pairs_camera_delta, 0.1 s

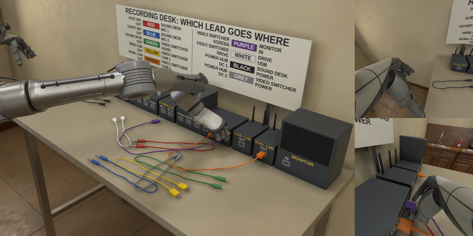R 172 73 1397, 31 66 68, 70 32 -63, 17, tips 15 28 134, 16 73 135, 8 49 69, -11 44 65. L -709 -280 1681, 42 82 39, -6 46 -89, 104, tips 9 10 133, 25 -112 135, 6 -113 135, -11 -113 131. Base. Camera 1609, 0 -89 -45

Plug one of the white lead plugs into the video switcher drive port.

R: position x=+0 y=+0 z=+0 grip=-2 thumb thumb_x=+0 thumb_y=+1 thumb_z=+0 index index_x=+0 index_y=+0 index_z=+0 middle middle_x=-1 middle_y=-1 middle_z=+9 ring ring_x=+0 ring_y=-1 ring_z=+6 | L: position x=+0 y=+0 z=+0 rotation rx=+0.0 ry=+0.0 rz=+0.0 | base forward=+0 left=+0 turn_left=+0.0
